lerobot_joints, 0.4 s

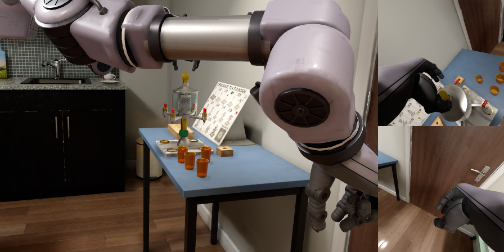R joints 37 58 37 80 -73 -45, 468 -707 236, 3 26 -96, 100 2 4, 19, tips 14 30 125, 22 64 125, 5 63 125, -11 40 66, -27 38 60. L joints 41 25 90 40 -96 -15, 619 382 365, -1 -3 -100, -93 38 -1, 58, tips 15 -10 124, 24 -83 125, 5 -83 125, -11 -40 65, -27 -38 59. Torso joints 618. Base. Camera 160 -1033 440, 32 92 -21, 95 -32 3
{"right_j1.pos": 37.2, "right_j2.pos": 57.6, "right_j3.pos": 36.6, "right_j4.pos": 80.4, "right_j5.pos": -72.6, "right_j6.pos": -44.5, "right_grip.pos": 20, "right_thumb_x.pos": 14.4, "right_thumb_y.pos": 29.8, "right_thumb_z.pos": 124.6, "right_index_x.pos": 22.0, "right_index_y.pos": 63.9, "right_index_z.pos": 125.2, "right_middle_x.pos": 5.0, "right_middle_y.pos": 63.2, "right_middle_z.pos": 125.4, "right_ring_x.pos": -11.3, "right_ring_y.pos": 40.2, "right_ring_z.pos": 66.0, "right_little_x.pos": -27.1, "right_little_y.pos": 37.8, "right_little_z.pos": 59.7, "left_j1.pos": 41.2, "left_j2.pos": 25.1, "left_j3.pos": 90.3, "left_j4.pos": 39.9, "left_j5.pos": -96.4, "left_j6.pos": -15.0, "left_grip.pos": 60, "left_thumb_x.pos": 14.7, "left_thumb_y.pos": -10.3, "left_thumb_z.pos": 124.0, "left_index_x.pos": 23.8, "left_index_y.pos": -83.3, "left_index_z.pos": 125.2, "left_middle_x.pos": 5.0, "left_middle_y.pos": -83.0, "left_middle_z.pos": 125.0, "left_ring_x.pos": -11.3, "left_ring_y.pos": -40.4, "left_ring_z.pos": 65.4, "left_little_x.pos": -27.1, "left_little_y.pos": -38.0, "left_little_z.pos": 59.0, "t1.pos": 617.8, "forward.pos": 0.0, "left.pos": 0.0, "turn_left.pos": 0.0}

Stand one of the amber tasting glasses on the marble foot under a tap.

{"right_j1.pos": 37.3, "right_j2.pos": 57.5, "right_j3.pos": 36.5, "right_j4.pos": 80.3, "right_j5.pos": -72.7, "right_j6.pos": -44.6, "right_grip.pos": 20, "right_thumb_x.pos": 14.4, "right_thumb_y.pos": 29.8, "right_thumb_z.pos": 124.6, "right_index_x.pos": 22.0, "right_index_y.pos": 63.9, "right_index_z.pos": 125.2, "right_middle_x.pos": 5.0, "right_middle_y.pos": 63.2, "right_middle_z.pos": 125.4, "right_ring_x.pos": -11.3, "right_ring_y.pos": 40.2, "right_ring_z.pos": 66.0, "right_little_x.pos": -27.1, "right_little_y.pos": 37.8, "right_little_z.pos": 59.7, "left_j1.pos": 31.5, "left_j2.pos": 18.5, "left_j3.pos": 109.6, "left_j4.pos": 32.0, "left_j5.pos": -101.4, "left_j6.pos": 8.4, "left_grip.pos": 61, "left_thumb_x.pos": 14.8, "left_thumb_y.pos": -10.3, "left_thumb_z.pos": 124.0, "left_index_x.pos": 24.2, "left_index_y.pos": -83.4, "left_index_z.pos": 125.2, "left_middle_x.pos": 5.0, "left_middle_y.pos": -83.1, "left_middle_z.pos": 124.8, "left_ring_x.pos": -11.5, "left_ring_y.pos": -40.5, "left_ring_z.pos": 65.9, "left_little_x.pos": -27.4, "left_little_y.pos": -38.0, "left_little_z.pos": 59.4, "t1.pos": 617.8, "forward.pos": 0.0, "left.pos": 0.0, "turn_left.pos": 0.0}
